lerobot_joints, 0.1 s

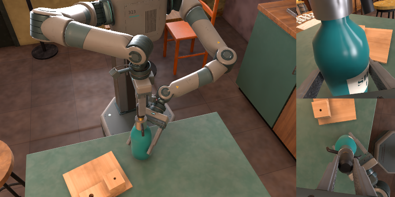R joints 118 34 -111 88 -67 87 -33, 653 -220 289, 0 0 -100, -99 14 0, 31. L joints 72 9 -98 94 10 -39 72, 666 -236 68, 57 -70 -43, -78 -63 0, 87. Torso joints 672. Camera 1260 -450 998, -65 28 -71, 39 92 1
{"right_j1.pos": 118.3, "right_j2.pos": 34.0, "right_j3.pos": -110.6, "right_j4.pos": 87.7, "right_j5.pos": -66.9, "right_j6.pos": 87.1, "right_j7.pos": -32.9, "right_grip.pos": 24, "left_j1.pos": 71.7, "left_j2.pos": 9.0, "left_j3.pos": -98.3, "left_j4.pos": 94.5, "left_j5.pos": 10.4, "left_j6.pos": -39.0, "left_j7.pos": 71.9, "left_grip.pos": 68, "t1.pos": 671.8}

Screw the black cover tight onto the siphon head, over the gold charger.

{"right_j1.pos": 120.8, "right_j2.pos": 33.1, "right_j3.pos": -115.1, "right_j4.pos": 87.8, "right_j5.pos": -64.4, "right_j6.pos": 84.3, "right_j7.pos": 1.9, "right_grip.pos": 21, "left_j1.pos": 71.7, "left_j2.pos": 9.0, "left_j3.pos": -98.3, "left_j4.pos": 94.5, "left_j5.pos": 10.4, "left_j6.pos": -39.0, "left_j7.pos": 72.0, "left_grip.pos": 61, "t1.pos": 672.2}
